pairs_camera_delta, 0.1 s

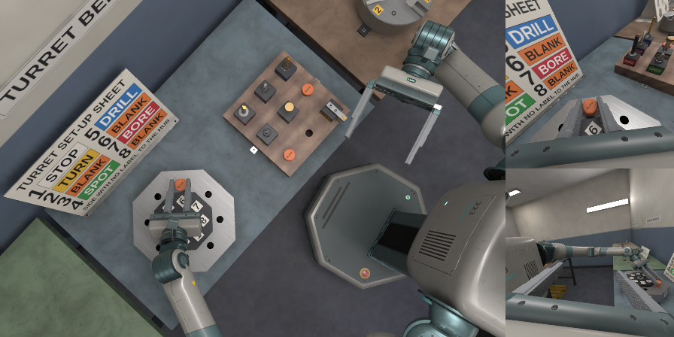R 274 -49 855, -46 89 1, -84 -44 31, 128. L -205 45 1110, -4 -72 69, 100 -5 1, 34. Camera 1221, 1 -6 -100

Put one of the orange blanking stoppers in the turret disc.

R: position x=-1 y=-1 z=+0 rotation rx=+0.0 ry=+0.1 rz=+0.0 | L: position x=+0 y=+1 z=+29 rotation rx=-0.7 ry=+0.2 rz=+0.0 grip=-10
